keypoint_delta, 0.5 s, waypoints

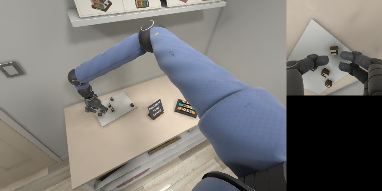R -325 754 600, 3 98 19, -96 -2 28, 24, tips 0 -24 159, 15 23 161, -15 22 160. Camera 811, 0 70 71, 100 0 0

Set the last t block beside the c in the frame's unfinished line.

R497504500503501499494501501t500500500i500501500m500500500
